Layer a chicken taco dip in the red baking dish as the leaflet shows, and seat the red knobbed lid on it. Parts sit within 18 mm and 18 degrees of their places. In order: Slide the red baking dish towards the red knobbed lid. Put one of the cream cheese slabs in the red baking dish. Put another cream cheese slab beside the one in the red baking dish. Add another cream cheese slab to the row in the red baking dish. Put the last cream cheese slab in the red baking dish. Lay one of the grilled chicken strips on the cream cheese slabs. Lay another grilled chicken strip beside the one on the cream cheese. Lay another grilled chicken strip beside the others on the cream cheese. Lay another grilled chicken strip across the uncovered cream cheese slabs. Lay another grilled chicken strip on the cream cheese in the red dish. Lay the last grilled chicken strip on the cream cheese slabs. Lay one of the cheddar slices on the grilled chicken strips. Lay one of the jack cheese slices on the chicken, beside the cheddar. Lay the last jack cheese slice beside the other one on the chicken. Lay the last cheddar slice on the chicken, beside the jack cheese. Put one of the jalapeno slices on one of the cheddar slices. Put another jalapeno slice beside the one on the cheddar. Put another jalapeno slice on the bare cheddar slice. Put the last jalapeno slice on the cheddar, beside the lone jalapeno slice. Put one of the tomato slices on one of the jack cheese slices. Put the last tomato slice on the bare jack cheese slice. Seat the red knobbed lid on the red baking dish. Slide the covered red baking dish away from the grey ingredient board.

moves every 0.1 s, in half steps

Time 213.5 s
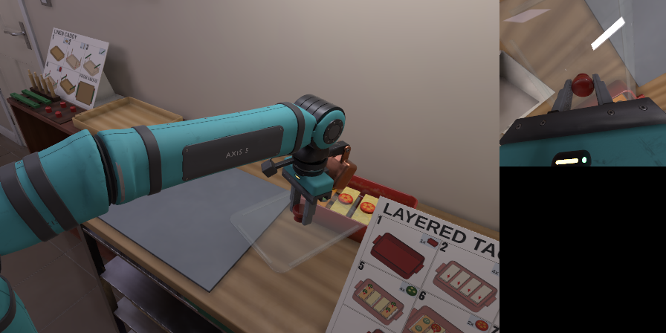C535 R526627389500600500459500591037

R571496585503582499500
R581496574502582501500
R589496566500582500500
R594496561500582500500
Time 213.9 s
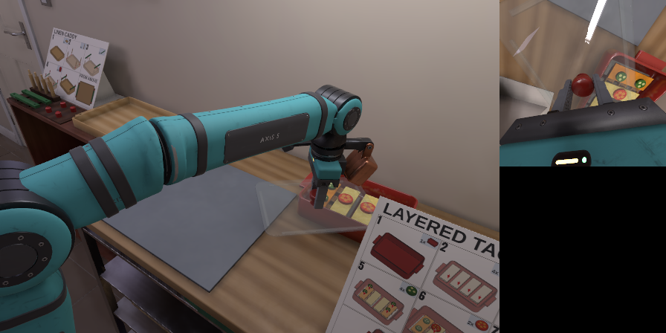C535 R539628402500600500505500600037

R597498558500582500500
R601498556500580500500
R604500557500576500500
R604502556500562500500
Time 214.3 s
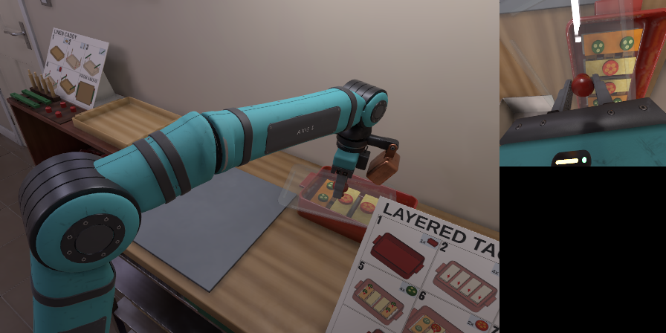C535 R555628411499600500549500587037

R596506552501542497500
R573508539502524499500
R548508526
R524508514
